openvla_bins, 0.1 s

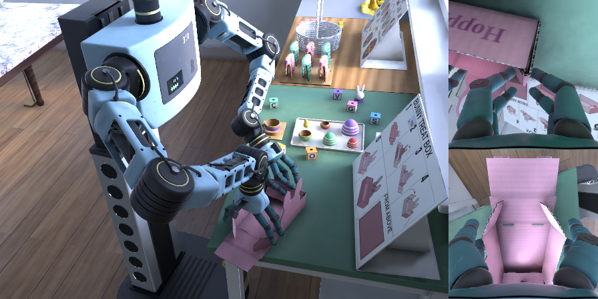R 75 202 1165, 6 80 60, -80 -32 51, 112, tips 19 -75 126, 19 75 126, -19 76 125, -19 -75 126. L 186 102 1264, 56 82 -12, 60 -30 74, 21, tips 19 18 131, 19 -19 132, -19 -18 131, -19 18 131. Base. Camera 1648, -7 -80 -60

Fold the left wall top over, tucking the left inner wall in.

128 128 128 128 128 128 255 128 128 128 128 128 128 128 128 128 128 128 128 128 128 128 128 128 128 6 128 128 127 128 129 129 128 128 128 128 122 123 128 128 128
